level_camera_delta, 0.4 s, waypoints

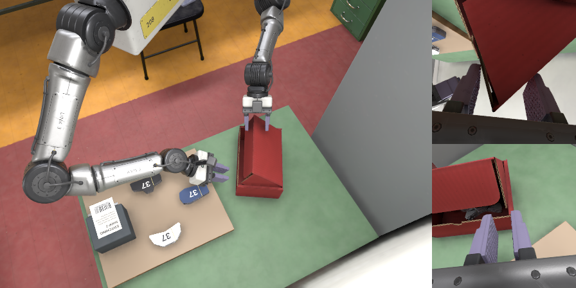R 23 934 378, 87 50 -5, -6 0 -100, 20. L 141 931 553, 2 71 -70, 99 -10 -8, 56. Base. Camera 1108, 0 89 46, 100 0 0

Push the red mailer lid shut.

R446520505475506504514 L492517501499500483499 B500500500
